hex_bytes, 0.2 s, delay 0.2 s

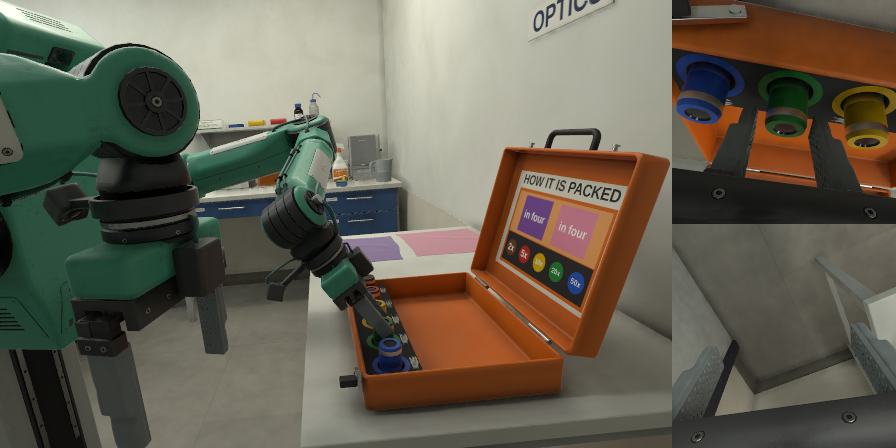R -139 179 264, 0 100 0, 20 0 98, 100. L 48 280 524, 56 83 2, -5 0 100, 41. Base. Camera 360, -2 23 97, 100 7 0

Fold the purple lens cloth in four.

869A2286D7F8801AEF8A49318D86A08BC894A64867800800800
